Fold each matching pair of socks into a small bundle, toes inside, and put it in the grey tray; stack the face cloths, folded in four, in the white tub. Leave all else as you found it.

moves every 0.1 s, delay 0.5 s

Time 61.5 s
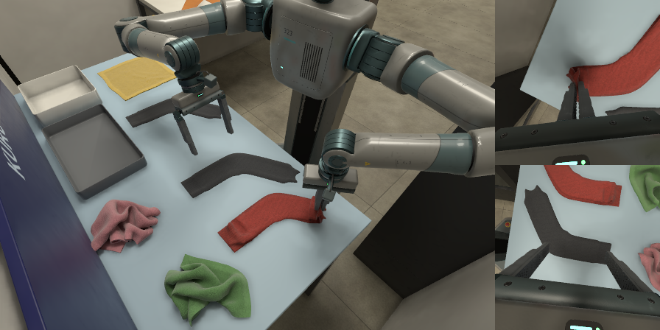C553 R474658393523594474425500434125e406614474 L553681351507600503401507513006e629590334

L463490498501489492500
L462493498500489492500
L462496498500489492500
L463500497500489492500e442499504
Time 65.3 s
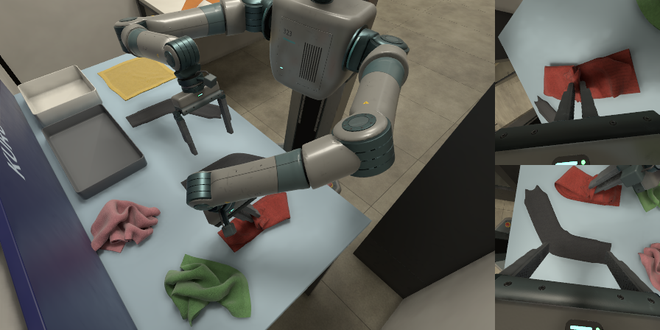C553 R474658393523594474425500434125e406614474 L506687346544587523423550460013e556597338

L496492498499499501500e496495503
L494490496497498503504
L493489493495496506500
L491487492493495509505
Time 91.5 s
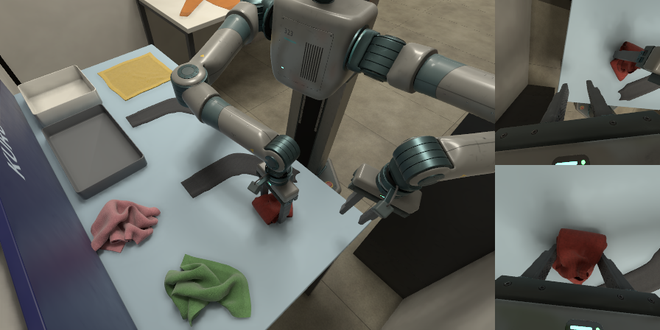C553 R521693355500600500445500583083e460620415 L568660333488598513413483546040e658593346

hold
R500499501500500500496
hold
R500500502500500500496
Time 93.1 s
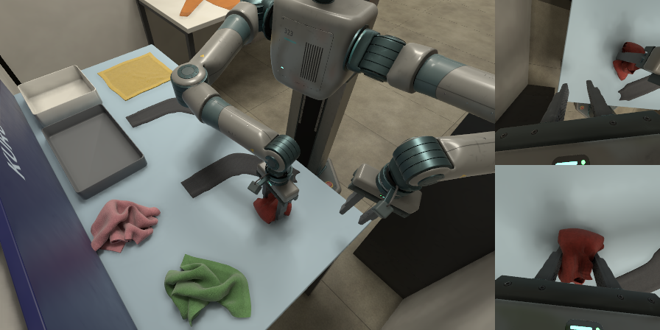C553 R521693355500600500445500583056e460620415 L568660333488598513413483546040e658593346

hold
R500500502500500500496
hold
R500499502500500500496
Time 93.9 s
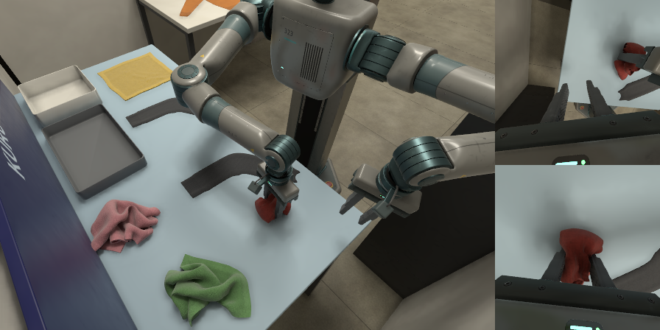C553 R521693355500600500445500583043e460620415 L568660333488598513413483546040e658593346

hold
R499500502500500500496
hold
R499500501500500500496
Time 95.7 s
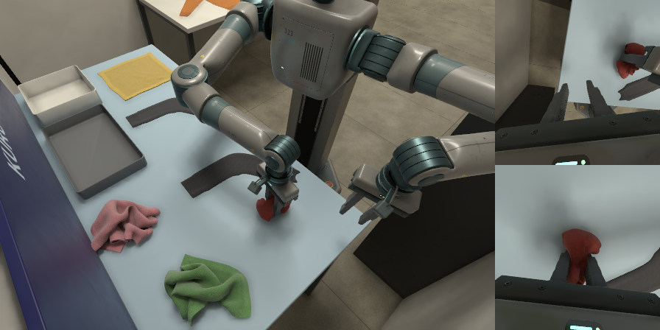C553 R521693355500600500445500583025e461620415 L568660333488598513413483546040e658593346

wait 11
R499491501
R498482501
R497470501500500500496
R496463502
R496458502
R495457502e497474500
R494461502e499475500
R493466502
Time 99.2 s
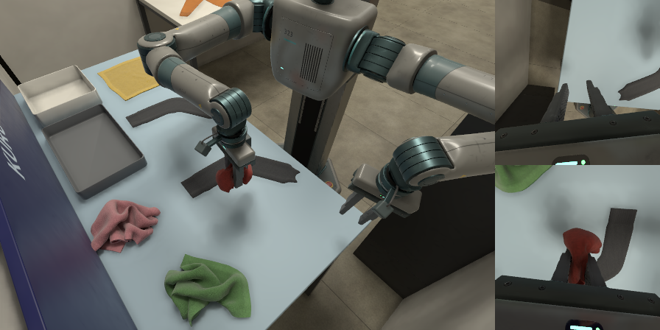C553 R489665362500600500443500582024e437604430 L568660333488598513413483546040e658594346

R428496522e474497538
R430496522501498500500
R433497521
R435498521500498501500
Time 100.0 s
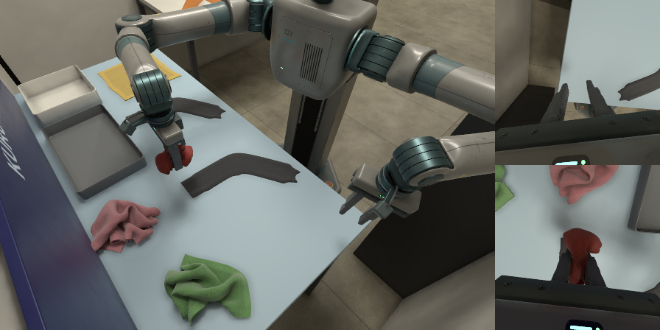C553 R445661375500600500440500580023e416603455 L568660333488598513413483546040e658594346

R431506523500497500500e490503524
R430508523500497501500e492503520 Le499500499
R432510522500497501500e494503517
R435512522500497501500e496506514
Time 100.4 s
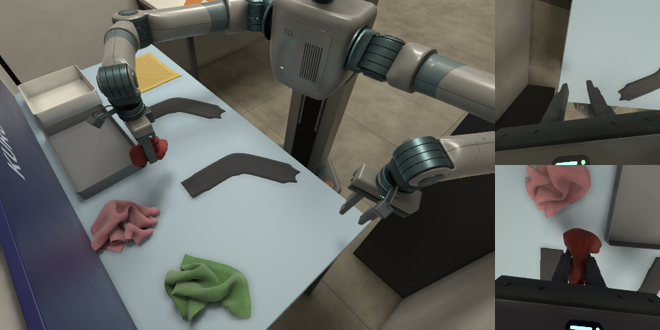C553 R426661381500600501439500579023e411604464 L568660333488598513413483546040e658594346

R442512519e497506509 Le498501499
R449513518500498501500
R460513514
R470515511
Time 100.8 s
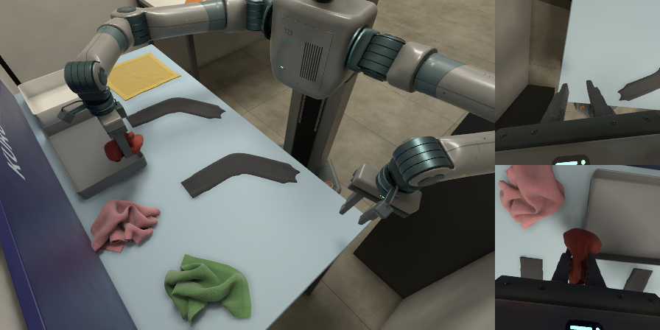C553 R405663387501600501437500577023e407605472 L568660333488598513413483546040e658593346

R481519508500499501500
R489522505
R495527503
R497532503
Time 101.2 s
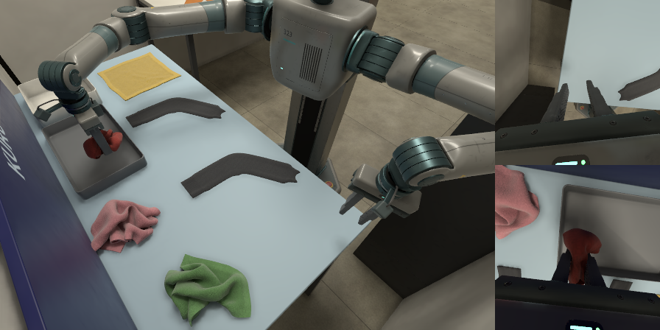C553 R386667393501600501435500576023e406607475 L568660333488598513413483546040e658594346

R498534502499500500500
R498534502
R499531502
R500525502e501511496
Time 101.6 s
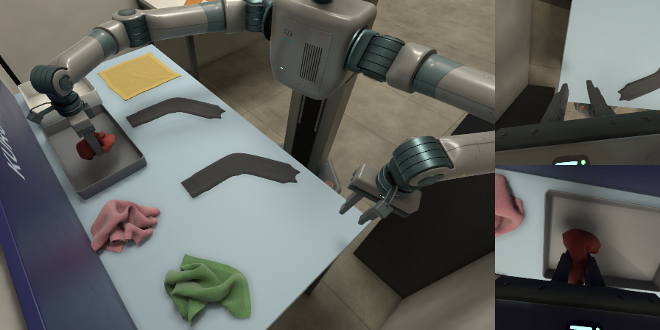C553 R378673396500600501434499575023e406610476 L568660333488598513413484546040e658594346

R500516502
hold
R500502501
hold
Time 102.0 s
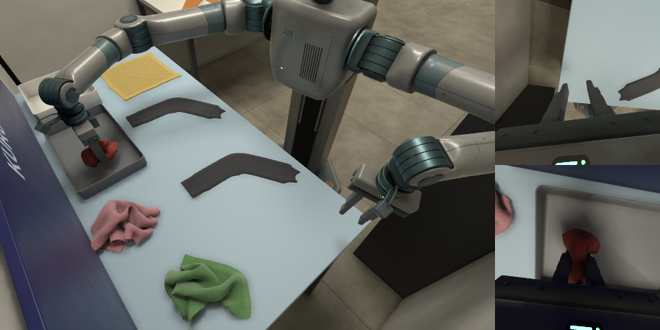C553 R377683396500600501434499575023e406615476 L568660333488598513413483546040e658594346

hold
R501500501500500500490
R501501501500500500510
R501502501500500500504
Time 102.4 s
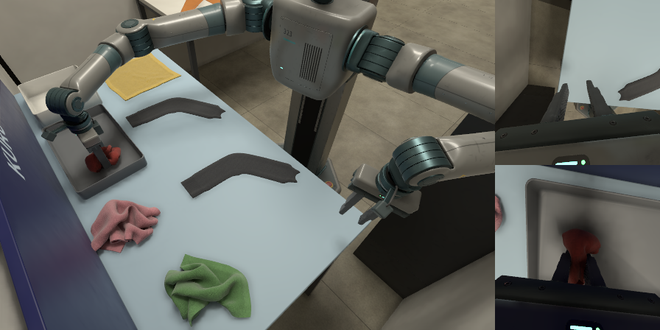C553 R377689396500600500434500575023e406618477 L568660333489598513413484546040e658594346

R500502501
R500502501500500500510
hold
hold
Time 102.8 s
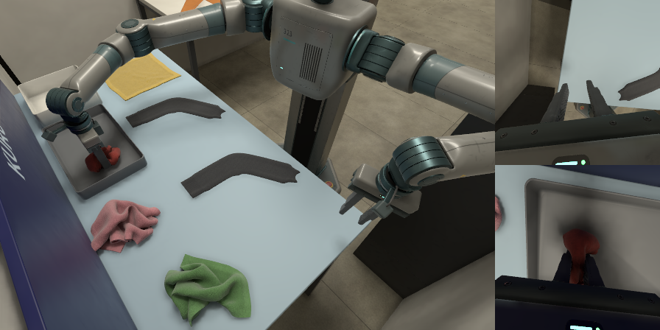C553 R377690396500600500434500575023e406618477 L568660333488598513413483546040e658594346

R501499501500500500497
hold
hold
hold
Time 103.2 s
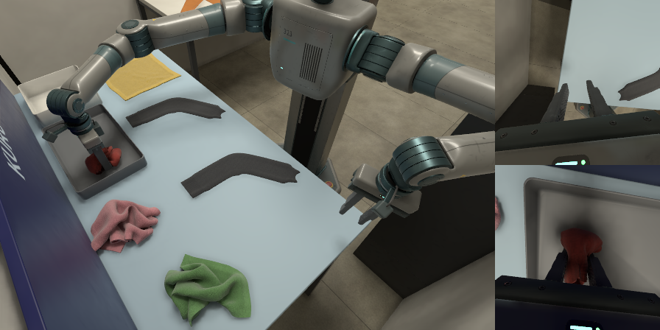C553 R377691396500600500434500575035e406618477 L568660333488598513413483546040e658594346

R500499501500500500513
hold
hold
hold
hold
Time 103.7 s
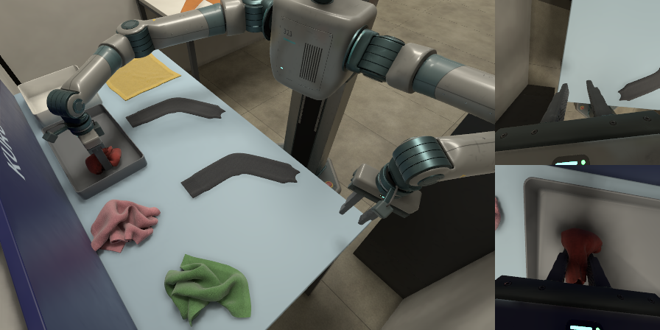C553 R377691396500600501434499575033e406618476 L568660333488598513413484546040e658594346

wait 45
R500499502499500500511
hold
hold
hold
hold
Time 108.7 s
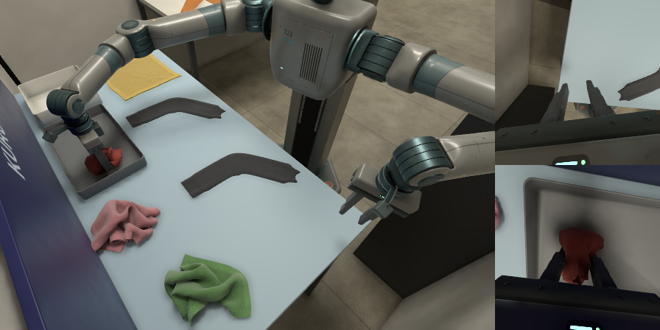C553 R377691396500600501434499575046e406618476 L568660333488598513413484546040e658594346

hold
hold
hold
hold
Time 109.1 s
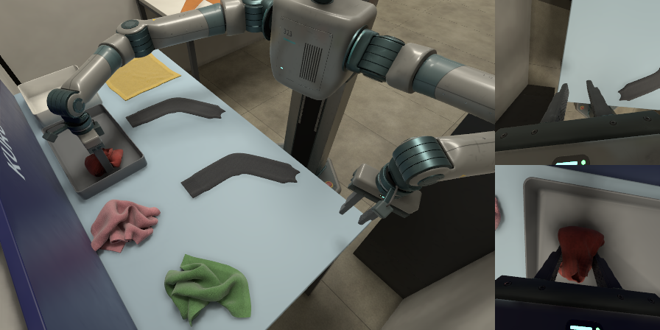C553 R377691396500600500434500575057e406618477 L568660333488598513413484546040e658594346

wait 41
R501499501500500500511
hold
hold
hold
hold
hold
hold
hold
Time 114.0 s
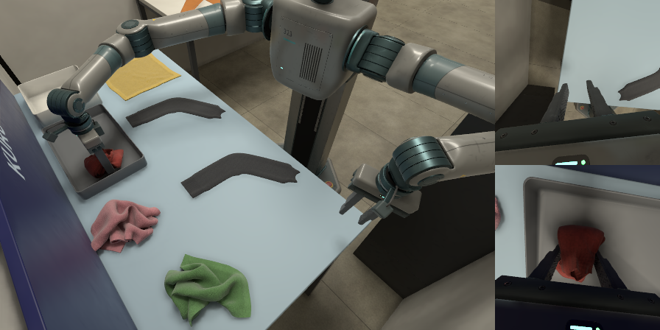C553 R377691396500600500434500575068e406618477 L568660333488598513413484546040e658594346

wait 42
R500500501500500500510
hold
hold
hold
R501499501500499500511
hold
R501499501500500500511
hold
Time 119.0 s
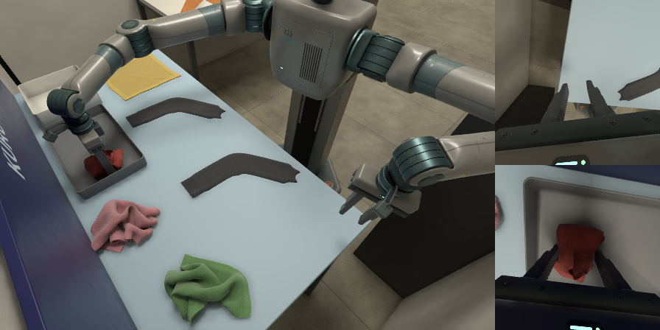C553 R377691396500600500434500575078e406618477 L568660333488598513413484546040e658594346

R500499501500500500511
hold
R500499501500500500511
hold
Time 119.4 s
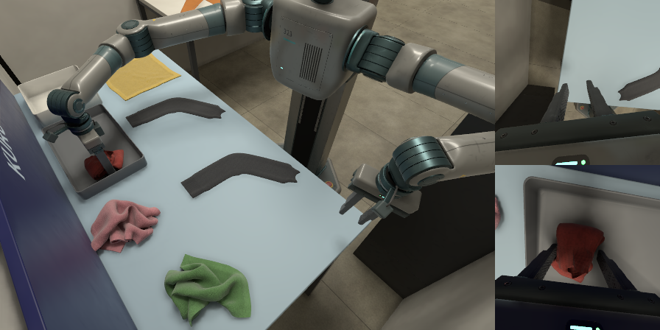C553 R377691396500600500434500575100e406618477 L568660333488598513413484546040e658594346

hold
hold
R500498501
R501494502
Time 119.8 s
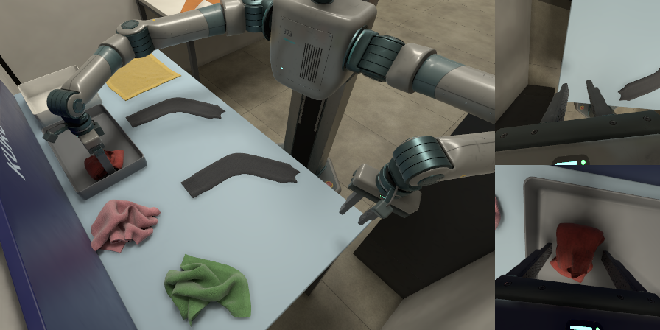C553 R377691396500600500434500575121e406618477 L568660333488598513413484546040e658594346

R501488502
R501482502
R501477502
R502473502
R502471503
R502469503
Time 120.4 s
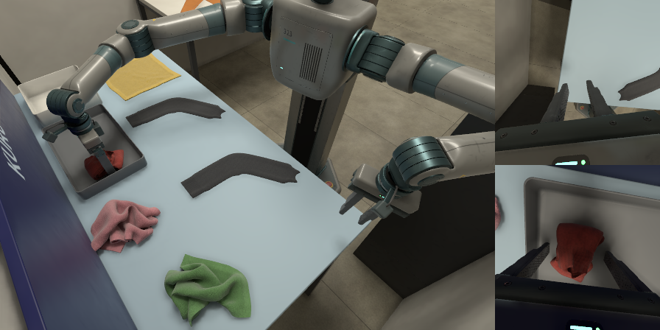C553 R377690396500600500434500575122e406618477 L568660333489598513413484546040e658594346

R502469503
R502470503
R502473503
R502476503
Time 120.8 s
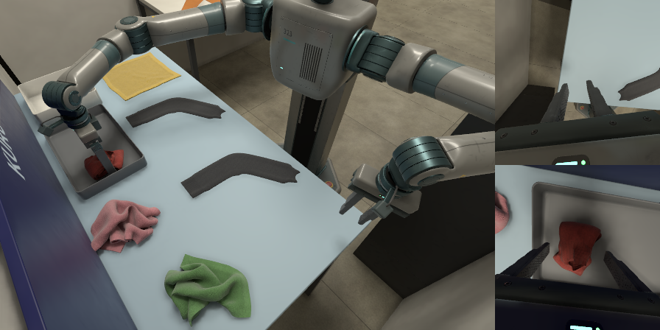C553 R378683396500600500434500575122e405616477 L568660333488598513413484546040e658594346

R501481502e501490497
R501488502e501492497 Le498496499
hold
hold
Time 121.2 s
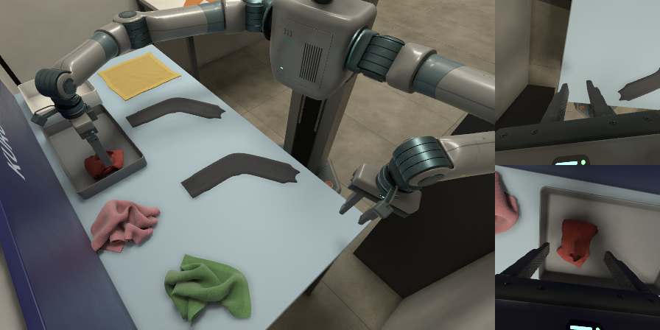C553 R378673397500600500434500575122e405611478 L568660333488598513413483546040e658594346

hold
hold
hold
B499497500
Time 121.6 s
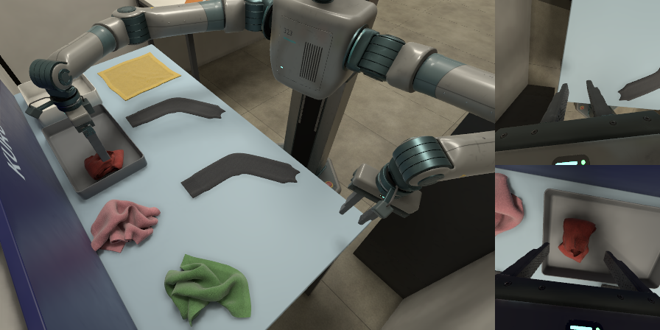C553 R379669397500600500434500575122e405608478 L568660333488598513413483546040e658593346

B498487501
R500499502 B496474502
B493460502
B491449502
B490441502
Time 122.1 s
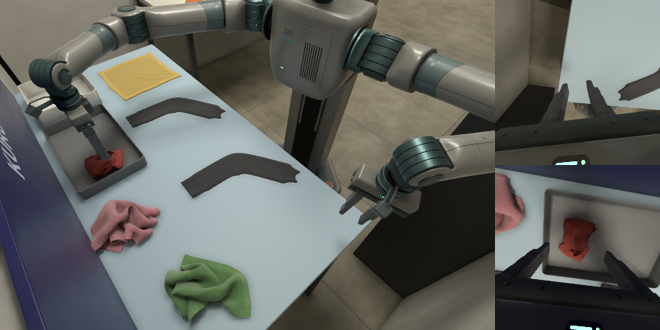C553 R379669397500600500434500575122e405608478 L568660333488598513413483546040e658593346

B490437503
B489437503
B490441503
B491449503
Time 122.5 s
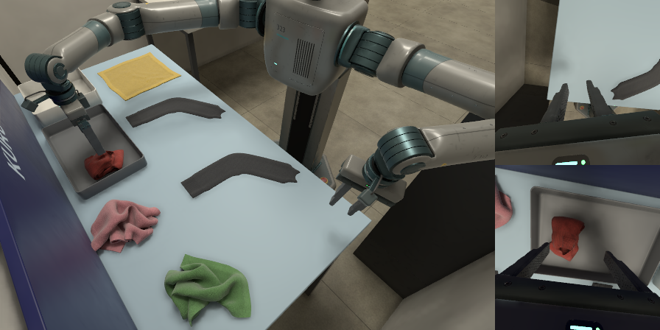C553 R371669405500600501433499575122e399608485 L561660342488598514413483546040e652593354

B493458502
B495470501
B498484501
hold
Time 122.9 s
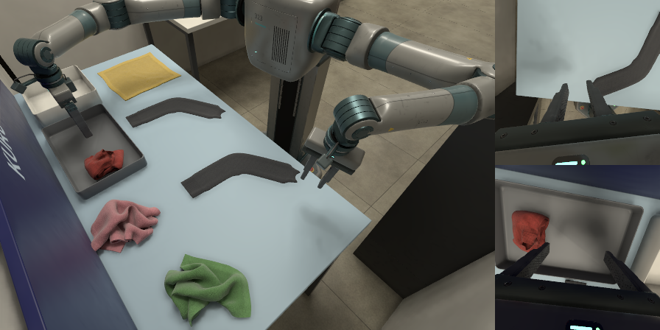C553 R352669426500600500433500574122e378608507 L542660364488598513412484545040e632593379

hold
hold
hold
hold
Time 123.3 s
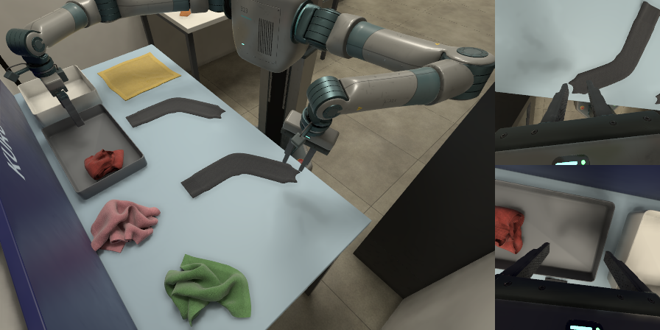C553 R343669436500600500432500574122e369608517 L533659375489599513412484545040e624593390

hold
hold
hold
R501499501500500500495 L500499502
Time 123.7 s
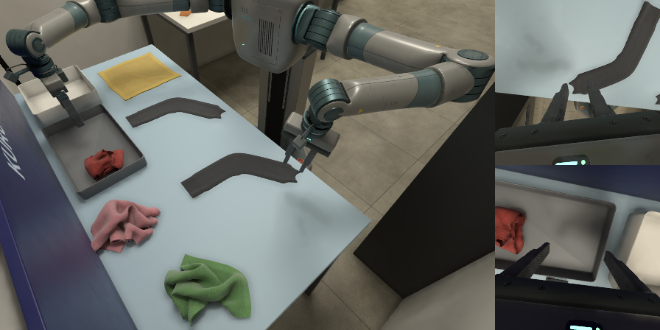C553 R344669434500600501432499574122e369608516 L535660373488598513412483544040e624593389

R503499503500497500500 L496499506
R506499505500494500495 L490500511
R509499506500491500500 L485500517499499499500
R512500507500489500495 L481501520
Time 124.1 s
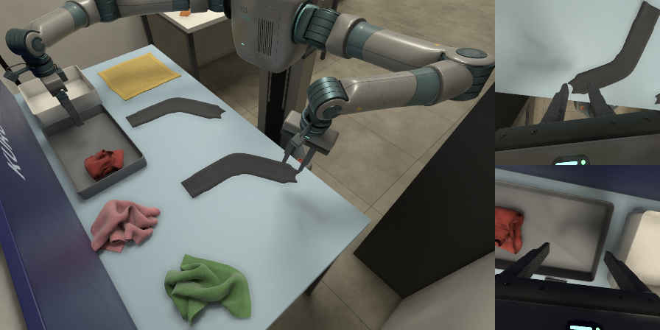C553 R344669435500600500432500574122e369608517 L534660374488598513412484545040e624593390

R514500508500487500500 L478501524499499499500
R515500509500485500494 L476501526499499499500
R517499509500483500500 L474501528499499499500
R518499510500482499495 L472501530499499499500e470481488
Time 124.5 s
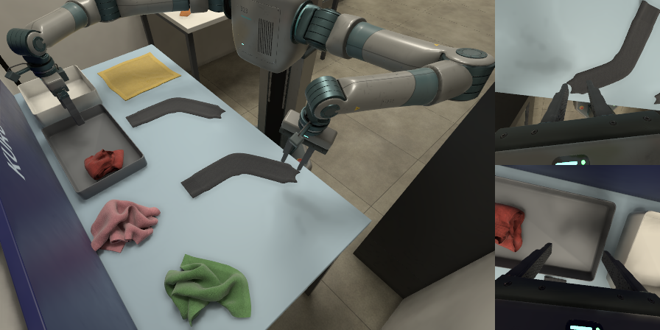C553 R345669436500600501430499571112e368608517 L533660376488598513412484544040e624593389

R519500510500481499500 L471502531499499499500e465482487
R520500511500480499495 L469502533499498499500e462480487
R520500512500480500500 L468502534498498499500e458481487
R522500511500479500495 L468502535498498499500e455480488
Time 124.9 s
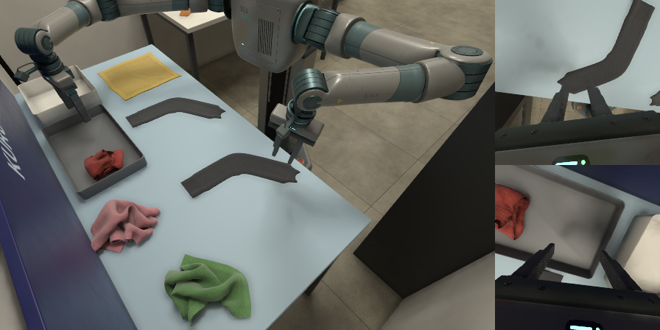C553 R349669438499600501419499559101e367608521 L525661383490599512411486543040e617589386

R522500512500478500500 L467502536
R523500512500478499495 L467503536499498499500
R523500512500477499500 L467503536499499499500
R524500512500477499495 L468503536499498498500
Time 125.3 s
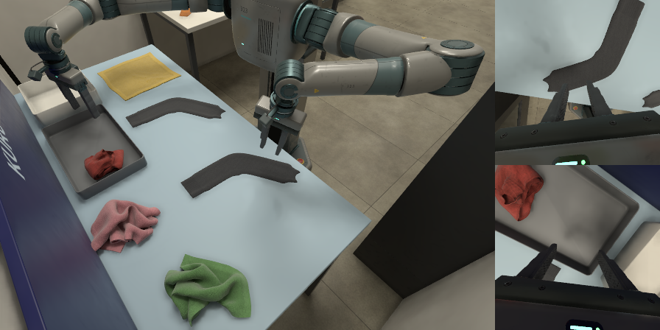C553 R355669440500600500410500544091e366609524 L517662392491599510410487542040e609585383

R524500513500477500500e498500510 L469503536
R524500513500477500495e498500510 L469503536499498499500
R524499512500477500500e498500508 L470503537499498499500
R523500512500478499495e499500507 L471503538499498499500
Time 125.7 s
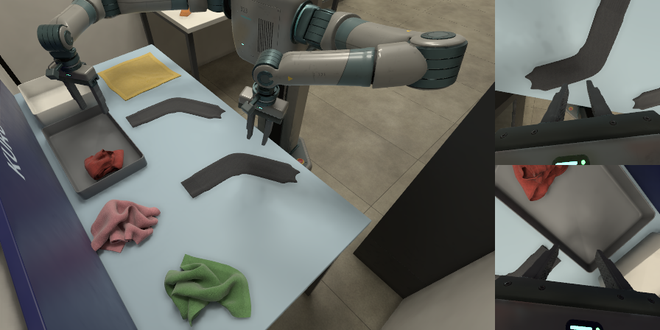C553 R361669444500600500402499522081e365609528 L507662402492599508409490541040e595579379

R522500512500478499500 L471504541499498499500
R522500512500479499494 L471505544499498499500e435486509
R522499511500479500500 L470505548498498499500
R521499511500480500495 L471505551498498499500
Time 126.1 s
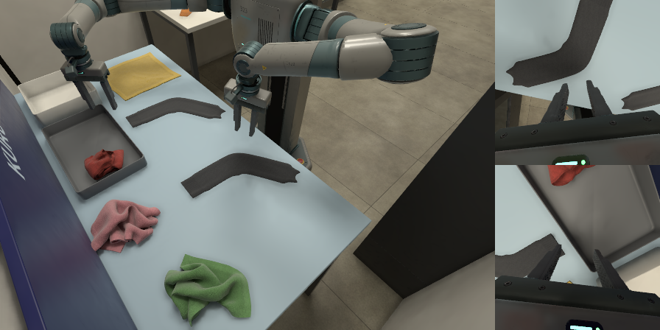C553 R368670447499600500400499497071e365609532 L497664413494600507408492539040e579574377

R520500510500481500500 L472505553498498499500
R519500510500482500495 L473506553499498499500
R518499509500484500500 L474506553499498499500
R517499508500485500495 L475506552499498499500e434494529
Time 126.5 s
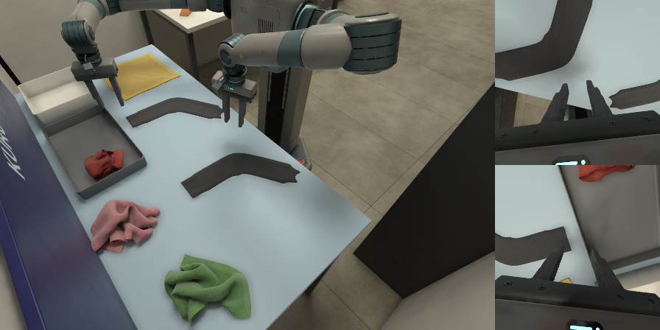C553 R375670451500600500403500474060e364609535 L488665425496600505407494537040e560569378

R515499507500486500500 L477505550499498499500e438494532
R513499506500487500495 L479505547499498499500
R512499505500489500500 L481504543499498499500
R510499504501491500500 L483504539499498499500
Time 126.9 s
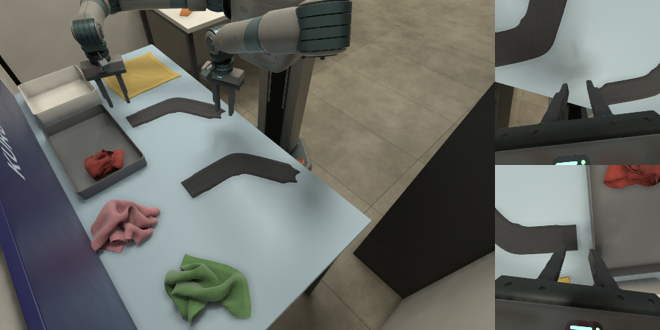C553 R381670454500600500411500455050e364609537 L479667441497600502407497535040e538564384

R508499503 L486503533
L489503526
L493501517500499500500
hold
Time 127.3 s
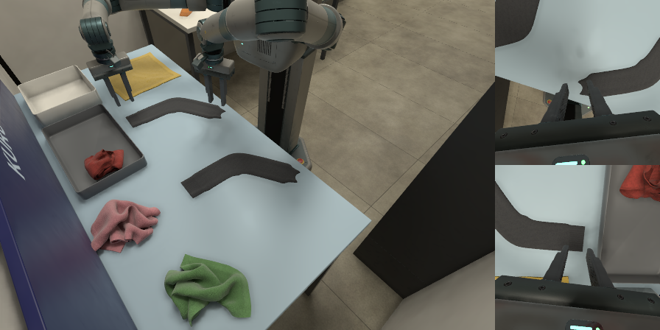C553 R385670456500600499419499441040e364610538 L470669457499600501406499533040e514561396

hold
hold
hold
hold
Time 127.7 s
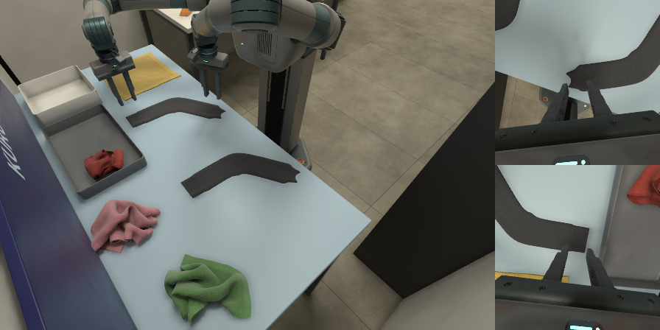C553 R387670457500600500422500437040e364610538 L466670466500600500405500532040e505561402

hold
L502500500
R502499500
L502500499
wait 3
R502504500 L502504501
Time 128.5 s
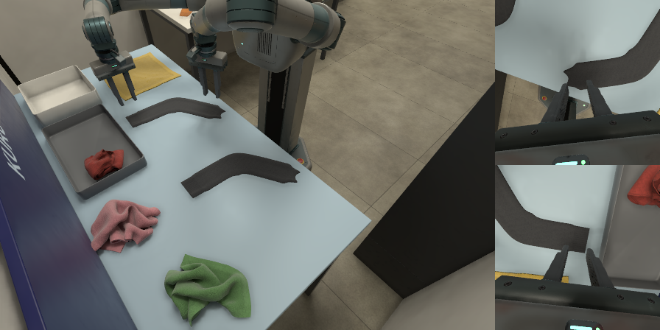C553 R387670457500600500422500437040e364610538 L466670467500600500405500531040e503561403

R502509500 L502510501500500500497
R502516500 L502517501
R502520500500500500497 L502521501500501500500
R502524500 L502525502
R503526500 L502527502
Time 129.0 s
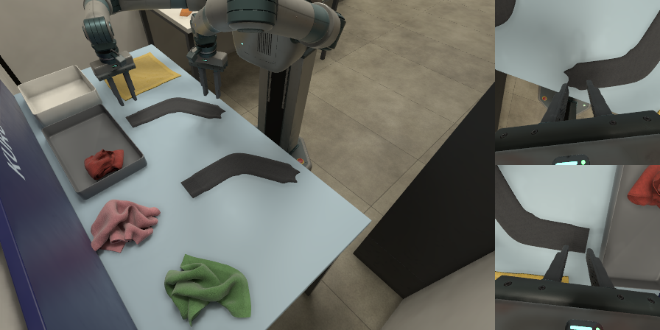C553 R387670457500600500422500437040e364610538 L466670467500600500405500531040e503562403

R503527500499501500500 L502527502
R503526500 L502527501500501500500e488518501
R503525500 L501525501
R502522499 L502523501
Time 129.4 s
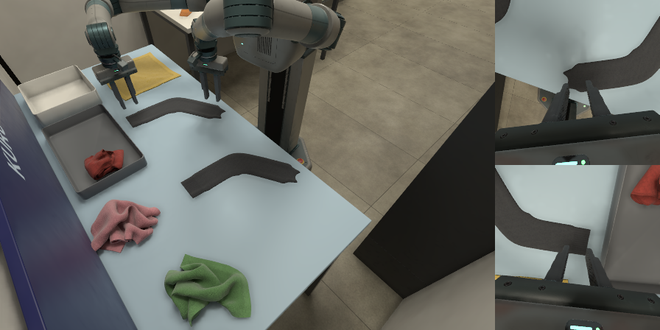C553 R387675456500600500422500437037e364612538 L466675467500600500405500532037e501564403

R502520500e501509498 L501520501
R501517500e501505497 L502518500
R501514500e501505497 L501515500500500501500
R501511500 L501512500
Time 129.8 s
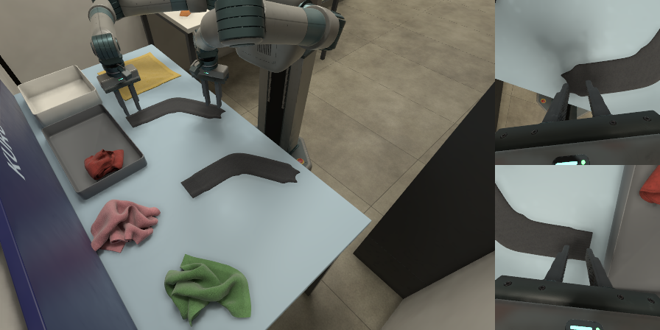C553 R388684456500600500421500438037e364617538 L466685468501600500405501533037e497571404

hold
R501503501500500500494 L501503501500500500490
R502501501 L500502501500500500490
R503501502500500500492 L499502501500500500497
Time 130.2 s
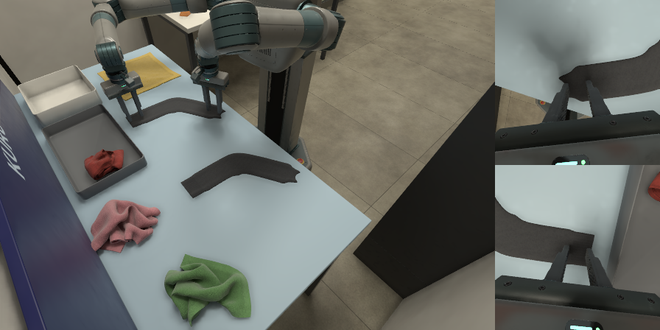C553 R388691456500600500421500438037e364619538 L466691468501600500406501533037e494575404

R504501503 L499502501
R504501503500500500497 L498502501500500500495
R504501503 L497502502
R504501503501500500494 L497502502500500499495
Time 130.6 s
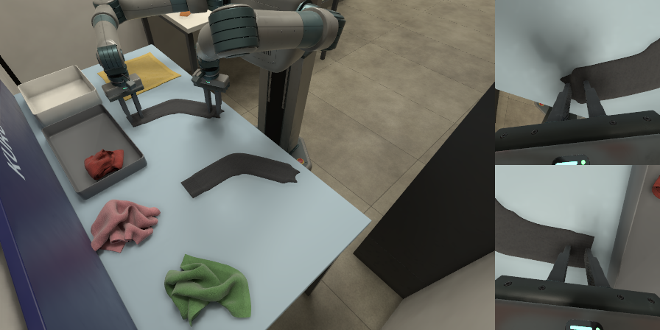C553 R388692456500600500421500438031e364620538 L466692468500600500406500533028e494576404

R504501504 L497502502
R504501504501500500495 L498502501500500500495
R505501504 L498502501500500500500
R505501503500500500497 L498502501500500500497
